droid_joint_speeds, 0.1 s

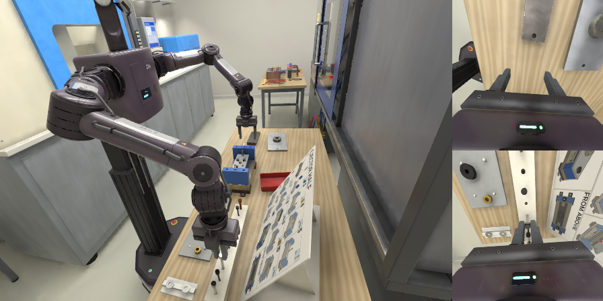R joints 91 59 -121 68 -62 12 17, 508 -482 98, 0 0 -100, 100 -9 0, 12. L joints 96 40 -127 87 -57 6 44, 510 262 90, 0 0 -100, 100 -6 0, 72. Torso joints 863. Base. Camera 644 -829 624, -21 85 -49, 98 18 -10

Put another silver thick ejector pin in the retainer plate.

[0.45, 0.20, 0.14, 0.33, -0.54, -0.10, 0.01, 1.00, 0.00, 0.00, 0.00, -0.01, 0.00, 0.00, 0.00, 0.35, -0.001, 0.000, 0.000, 0.00]
